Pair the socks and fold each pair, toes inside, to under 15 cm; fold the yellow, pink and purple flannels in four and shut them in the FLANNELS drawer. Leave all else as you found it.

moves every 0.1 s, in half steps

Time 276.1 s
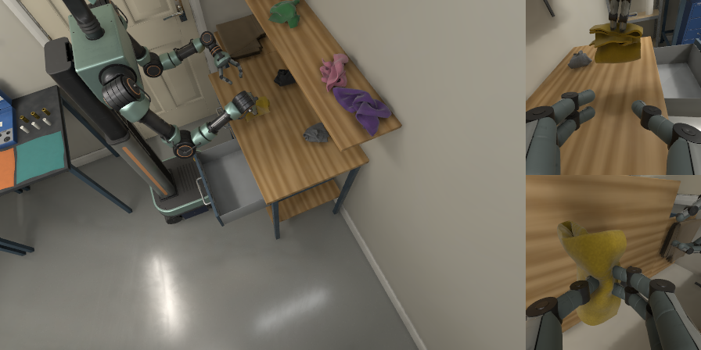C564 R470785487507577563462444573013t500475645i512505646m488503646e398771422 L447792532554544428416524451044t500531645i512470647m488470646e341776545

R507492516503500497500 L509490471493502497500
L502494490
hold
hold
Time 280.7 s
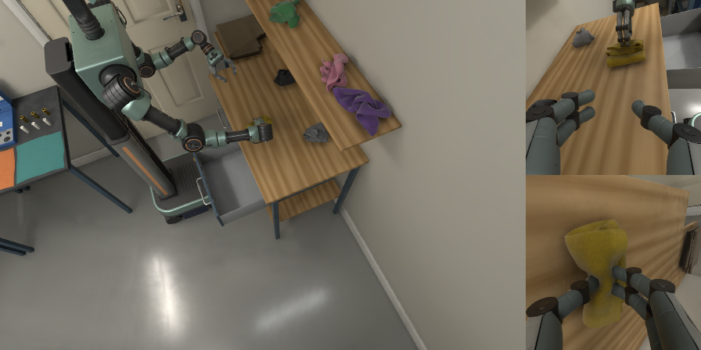C564 R475825480482571568478430568012t500475645i512505646m488503646e409764425 L437797543559557443420534451044t500531645i512470647m488470646e329778549

R502506490
hold
hold
hold
hold
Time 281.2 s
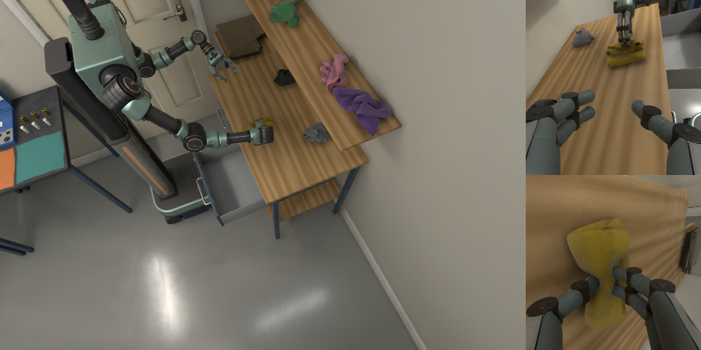C564 R476826479482571568478430567012t500475645i512505646m488503646e410764425 L437797543559557443420534451044t500531645i512470647m488470646e329778549

Ri500484492m500485492
Rt500516495i500492496m500494496
Rt500505499i500509500m500511500
Rt500498501i500518501m500521501
Rt500496501i500519500m500521501
Rt500495501i500517499m500519500
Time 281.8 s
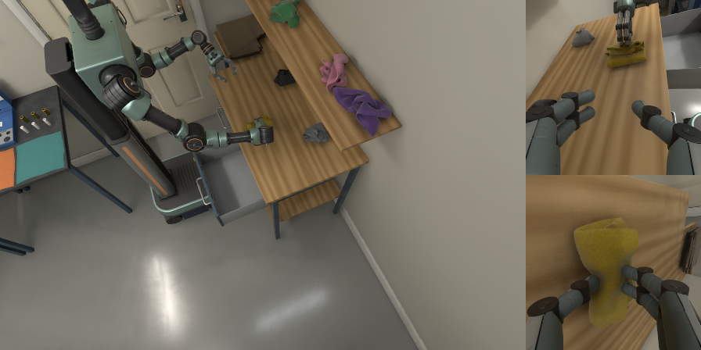C564 R476826479482571568478430567029t500474645i512520647m488520647e410764425 L437797543559557443420534451044t500531645i512470647m488470646e329778549

Rt500498500i500509499m500508500
Ri500502500m500502500
Rm500498500
Rt500503499
Rt500507498i500496499m500496499
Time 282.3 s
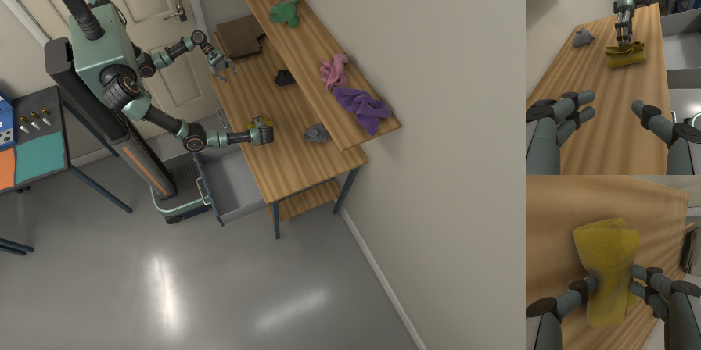C564 R476826479482571568478430567037t500474645i512528647m488527647e410764425 L437797543559557443420534451044t500531645i512470647m488470646e329778549

Rt500509498i500495499m500495499
Rt500505499i500496499
Rt500502500i500498500
Rt500500501m500499500
Rt500499501
Rm500500501
R500496494i500500501
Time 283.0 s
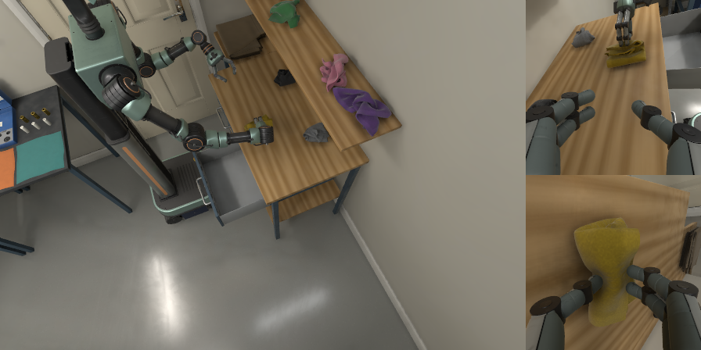C564 R476826479482571568478430567028t500478645i512524646m488523646e410764425 L437797543559557443420534451044t500531645i512470647m488470646e329778549

R504494484
R507494477499500497500
R507494477497502497500
R507492477497502497500
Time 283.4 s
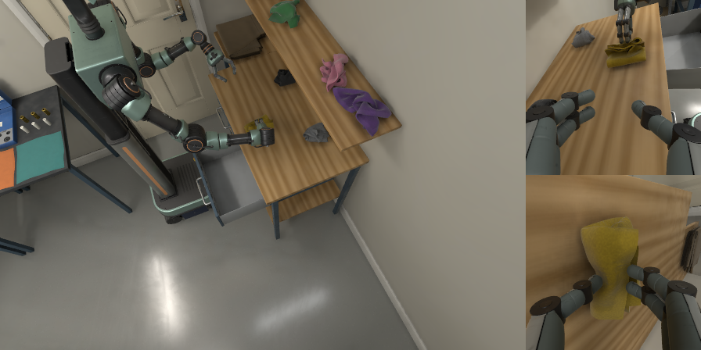C564 R477825475483572567478430568029t500478645i512524647m488523647e411763423 L437797543559557443420534451044t500531645i512470647m488470646e329778549

R507492475497500497500
R506490474497500497500
R504486478497502497500
R503482482496502494500
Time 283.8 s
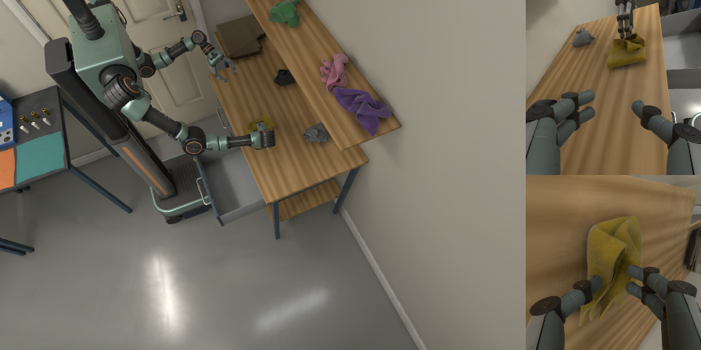C564 R479823470485574566477433570028t500478645i512524647m488523647e410763420 L437798543559557443420534451044t500531645i512470647m488470646e329778549

R503478482496502494500t500495501i500501500m500502500
R501478481495500496500t500494501i500502500m500504500
R500480483497500497500
R503480482498502495500m500502500
